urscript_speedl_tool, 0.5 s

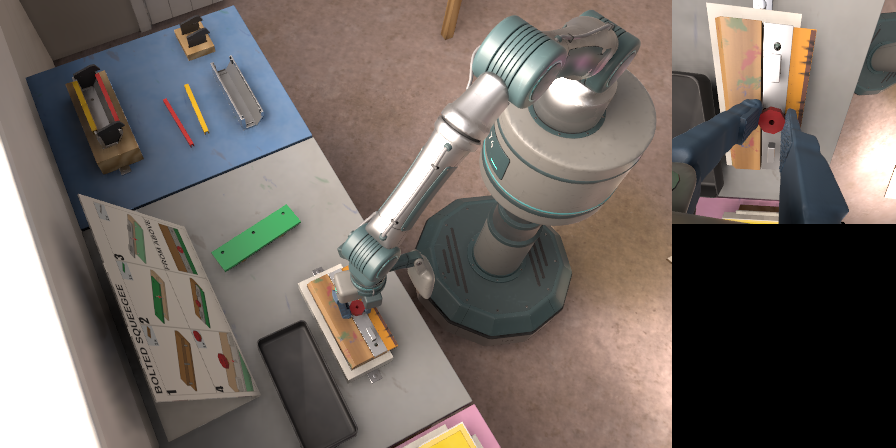R 69 1200 451, 0 100 0, 96 0 27, 28. Base. Camera 2111, 1 88 47, 100 -1 0

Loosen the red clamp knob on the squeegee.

speedl(in_tool([0.024, -0.018, 0.000, 0.02, 0.00, -2.11]), a=5)
rq_move(254)
set_base([0.000, 0.000, 0.000])
